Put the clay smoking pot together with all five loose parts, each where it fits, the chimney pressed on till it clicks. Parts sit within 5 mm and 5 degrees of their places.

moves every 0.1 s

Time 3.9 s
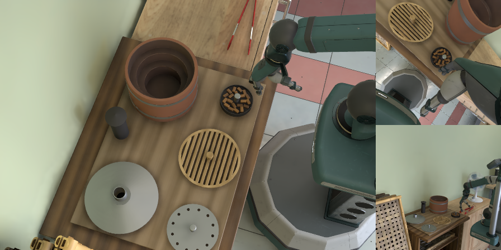C568 R560805400555582483422558524096t515488623i521606624m504606625e635715381

hold
R500499500
R500496500e500496500
R500492500e500492500
R500489500e500488500
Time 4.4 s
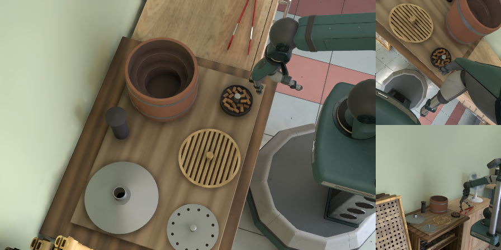C568 R560804400555582483422558524096t515488623i521606624m504606625e635713381

R500486500e500485500
R500483500e500482500
R500479500e500480500
R500476500e501479500
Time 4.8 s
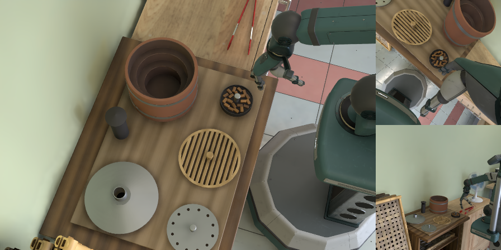C568 R560797400555582483422558524096t515488623i521606624m504606625e635706381

R500474500e502479499
R500476500e501479500
R500478500e500479500
R500479500e500479500
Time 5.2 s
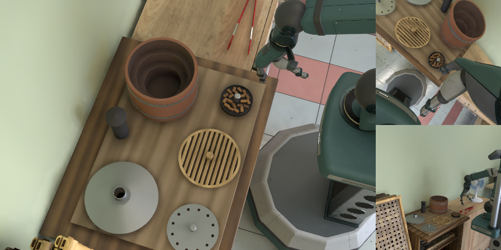C568 R560785400555582483422558524096t515488623i521606624m504606625e635697381

R500479500e500479500
R500479500e500479500
R500480500e499479500
R500480501e499479500
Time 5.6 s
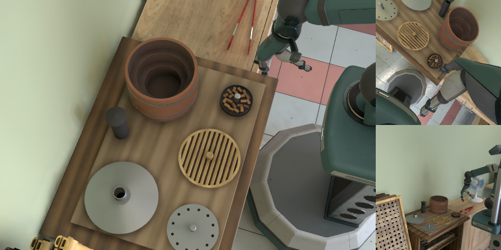C568 R560776400555582483422558524096t515488623i521606624m504606625e635688381

R500480501e499479500
R500479500e500479500
R500479500e500479500
R500478500e500479500
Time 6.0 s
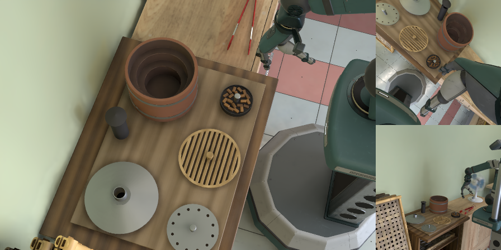C568 R560767400555582483422558524096t515488623i521606624m504606625e635678381

R500479500e500479500
R500480500e500479500
R500479500e500479500
R500479500e500479500
